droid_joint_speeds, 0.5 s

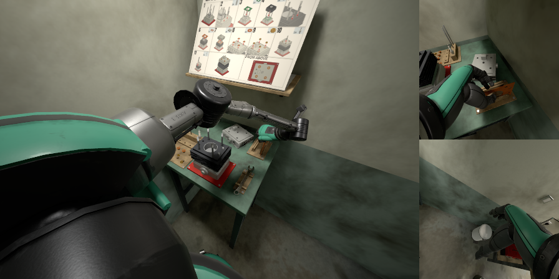R joints -4 78 49 114 84 -98 15, 378 -440 403, 0 0 -100, 100 0 0, 96, tips 15 -12 123, 21 106 124, 4 106 125, -13 107 122, -28 104 102. L joints 90 20 -115 64 56 -85 163, 643 239 94, 49 8 -87, 16 -99 0, 20, tips 15 -29 124, 24 -64 125, 6 -64 125, -10 -40 67, -21 -39 60. Torso joints 317. Base. Head 45 39. Camera 85 60 554, 51 54 -66, 70 -71 -4

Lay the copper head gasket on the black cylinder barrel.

[0.00, 0.00, 0.00, 0.00, 0.00, 0.00, 0.00, 0.00, 0.000, 0.000, 0.000, 0.000, 0.000, 0.000, 0.000, 0.000, 0.000, 0.000, 0.000, 0.000, 0.000, 0.000, 0.000, 0.00, 0.00, 0.00, 0.00, 0.00, 0.00, 0.00, 0.99, 0.000, -0.020, -0.001, 0.000, 0.021, 0.000, 0.000, 0.019, -0.001, 0.000, 0.000, 0.000, 0.000, 0.000, 0.000, 0.000, 0.000, 0.000, 0.000, 0.00, 0.00]
